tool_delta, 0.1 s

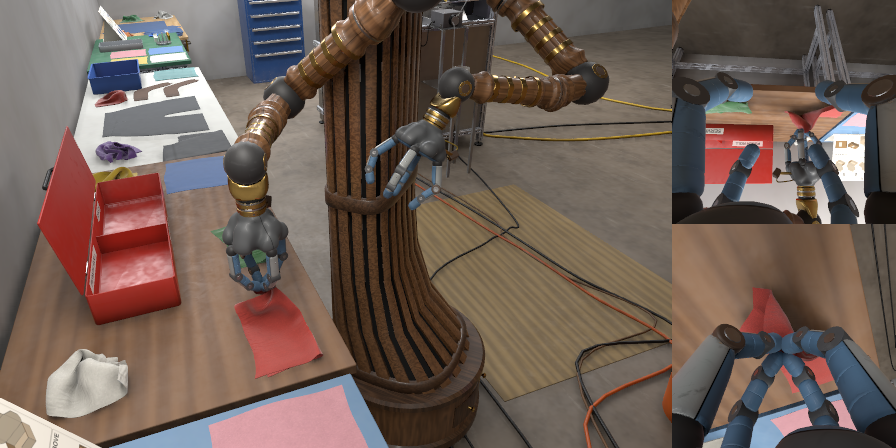R -182 655 870, 0 100 0, 63 0 -78, 6, tips 0 -15 176, 11 -3 174, -2 11 174, -13 1 174. L 121 549 1087, -52 82 -24, 82 40 -40, 100, tips 0 60 179, 60 0 179, 0 -59 179, -60 0 179. Base. Camera 1599, -2 51 86, 100 3 0

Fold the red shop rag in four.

R496505498500499494494t500505497i492502495m502493496r508499496 L500500500500500500501t500500500i500500500m500500500r500500500 B500500500
